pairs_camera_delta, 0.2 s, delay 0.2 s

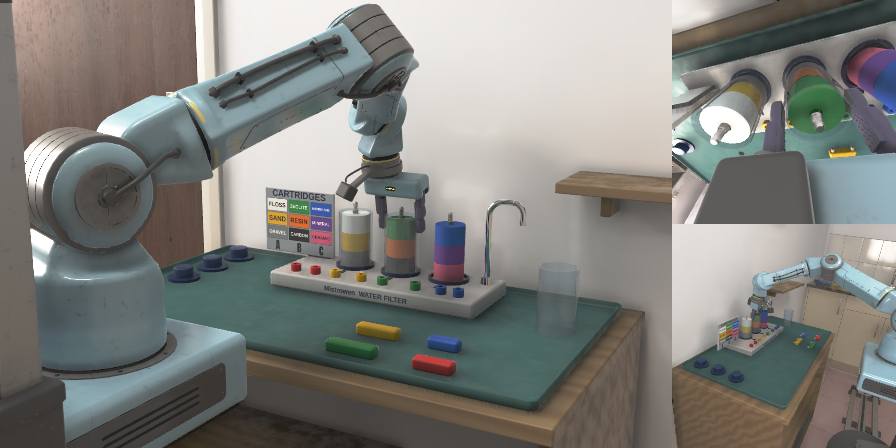R 87 -5 1499, 10 92 37, 86 11 -50, 59. Base. Camera 445, 0 -98 -22

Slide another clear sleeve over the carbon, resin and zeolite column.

position x=+0 y=+2 z=+1 grip=+13
